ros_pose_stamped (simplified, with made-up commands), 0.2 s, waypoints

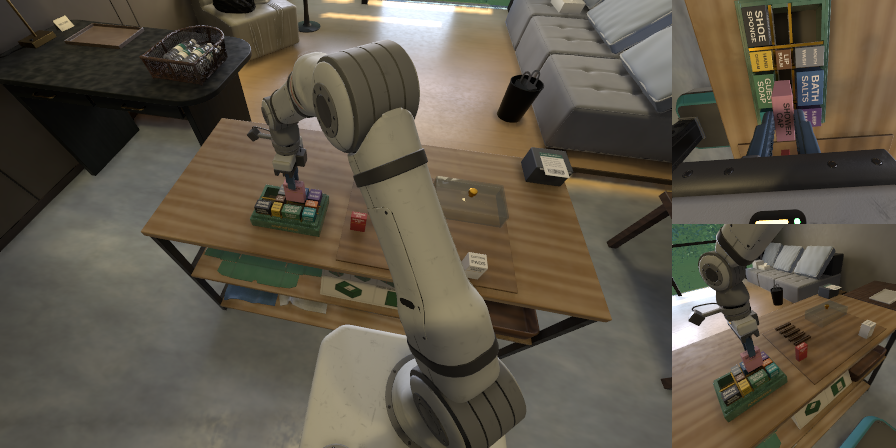R 530 390 170, -1 0 -100, 100 -1 -1, 22. Base. Camera -5 164 769, 56 11 -82, 19 -98 0
pose: {position: {x: 0.5297, y: 0.3898, z: 0.1700}, orientation: {x: -0.711, y: -0.703, z: 0.003, w: 0.001}}
gripper: {position: 0.0216}
base: {forward: 0.0000, left: 0.0000, turn_left: 0.000}

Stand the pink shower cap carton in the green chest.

pose: {position: {x: 0.5332, y: 0.3971, z: 0.1666}, orientation: {x: -0.711, y: -0.703, z: 0.000, w: 0.002}}
gripper: {position: 0.0185}
base: {forward: -0.0001, left: 0.0000, turn_left: 0.000}
